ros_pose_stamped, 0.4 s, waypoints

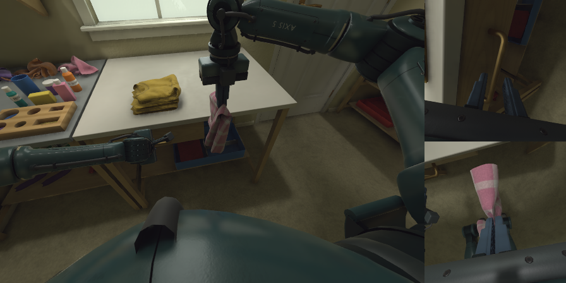R 476 -137 954, 0 0 -100, 0 -100 0, 3. L 558 111 745, 70 -1 -71, -71 1 -70, 26. Base. Head -14 48. Camera 105 -19 1227, 64 -16 -75, -24 -97 0
right_pose: {position: {x: 0.4759, y: -0.1375, z: 0.9540}, orientation: {x: 1.000, y: 0.000, z: -0.001, w: 0.002}}
right_gripper: {position: 0.0030}
left_pose: {position: {x: 0.5584, y: 0.1108, z: 0.7455}, orientation: {x: -0.651, y: 0.657, z: -0.270, w: 0.267}}
left_gripper: {position: 0.0261}
base: {forward: 0.0000, left: 0.0000, turn_left: 0.000}
head: {pan: -0.241, tilt: 0.846}

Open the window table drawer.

right_pose: {position: {x: 0.4758, y: -0.1375, z: 0.9541}, orientation: {x: 1.000, y: 0.000, z: -0.001, w: 0.003}}
right_gripper: {position: 0.0005}
